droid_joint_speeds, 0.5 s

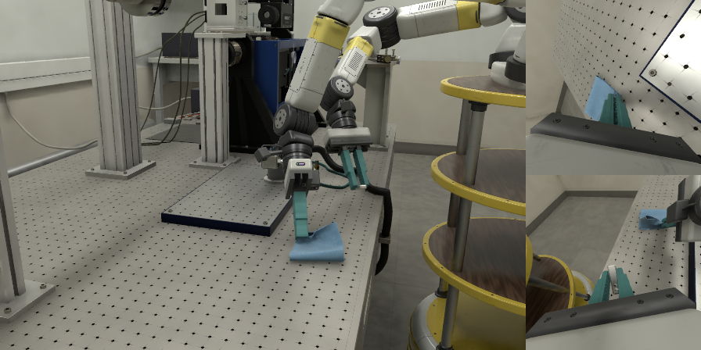R joints 17 94 52 93 -49 36 -75, 464 215 47, -35 60 -72, 87 50 0, 17. L joints 9 77 -13 82 -60 45 62, 552 445 1, -23 63 -74, 25 -70 -67, 3. Camera 371 1317 395, 28 -92 -29, -96 -29 1

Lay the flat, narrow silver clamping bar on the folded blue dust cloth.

[0.00, 0.00, 0.00, 0.00, 0.00, 0.00, 0.00, 1.00, 0.01, -0.05, 0.02, 0.04, 0.01, -0.03, -0.02, 0.85]
